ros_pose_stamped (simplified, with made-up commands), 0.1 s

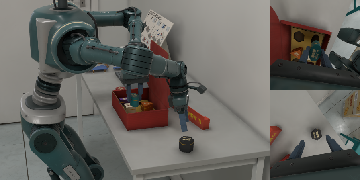R 422 -326 886, 18 -8 -98, -41 -91 0, 73. L 299 -61 894, -1 0 -100, -100 -1 1, 35. Base. Camera -152 -1730 1594, 25 90 -36, 97 -26 1
right_pose: {position: {x: 0.4218, y: -0.3261, z: 0.8860}, orientation: {x: 0.973, y: -0.211, z: 0.096, w: 0.021}}
right_gripper: {position: 0.0730}
left_pose: {position: {x: 0.2992, y: -0.0609, z: 0.8941}, orientation: {x: 0.710, y: -0.704, z: -0.003, w: 0.003}}
left_gripper: {position: 0.0350}
base: {forward: 0.0000, left: 0.0000, turn_left: 0.000}

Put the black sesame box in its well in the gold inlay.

right_pose: {position: {x: 0.4262, y: -0.3349, z: 0.8780}, orientation: {x: 0.972, y: -0.211, z: 0.098, w: 0.022}}
left_pose: {position: {x: 0.2996, y: -0.0689, z: 0.8681}, orientation: {x: 0.710, y: -0.704, z: -0.003, w: 0.003}}
left_gripper: {position: 0.0322}
base: {forward: -0.0002, left: 0.0001, turn_left: 0.000}
